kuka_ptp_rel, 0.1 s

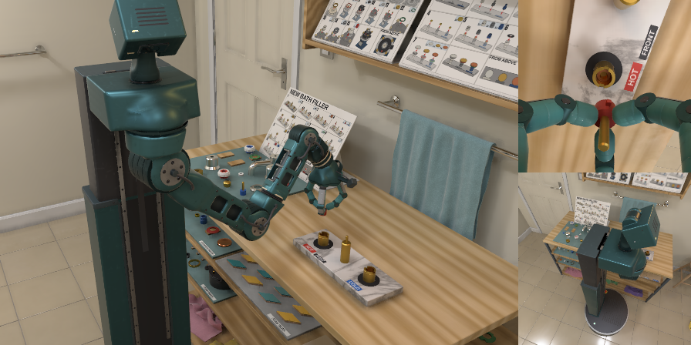R joints -99 41 101 -17 -104 -164, 30 503 134, 0 0 -100, -28 -96 0, 16, tips 0 -16 137, 14 8 136, -14 8 137. Torso joints 558. Base. Camera 1113 -373 899, -77 47 -42, 51 86 1

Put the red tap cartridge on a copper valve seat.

PTP_REL {A1 -0.06, A2 0.01, A3 -0.03, A4 -0.06, A5 0.01, A6 0.02}
GRIP(1.0)
SET_base({forward 4.5, left 0.0, turn_left 0.02})
